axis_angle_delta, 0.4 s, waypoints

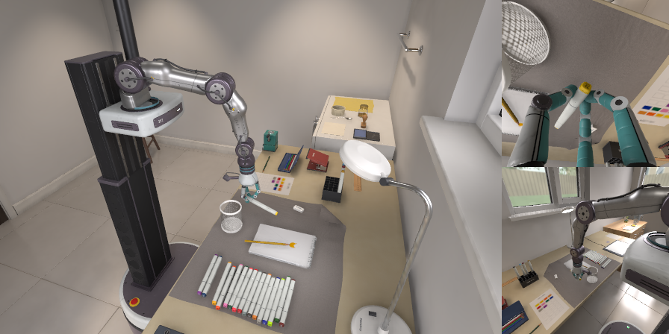R 440 72 71, 6 1 -100, 27 96 3, 7, tips 0 -19 124, 5 3 119, -5 3 119. Camera 765 -816 795, -29 80 -52, 94 33 -2

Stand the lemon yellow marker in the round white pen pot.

position: 0.3 -1.0 5.2; rotation: 0.22 -0.29 -0.93 41.3; gripper: 0.0; thumb: 0.0 1.7 -0.8; index: -0.8 -0.5 -0.5; middle: 0.8 -0.5 -0.5
